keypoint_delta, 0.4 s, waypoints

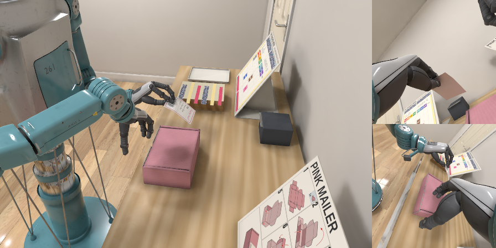R -142 517 681, -1 100 -4, 47 4 88, 81, tips 15 -1 125, 21 94 125, 4 94 125. L -52 504 898, 93 34 -16, -34 94 4, 0, tips 15 -41 124, 22 -50 126, 4 -55 125. Base. Camera 1489, 0 56 83, 100 -1 0

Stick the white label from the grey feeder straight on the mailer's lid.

R620512486519493474476506499t500501500i500500500m500500500 L483519391t502486495i499510496m500503499 B500500500
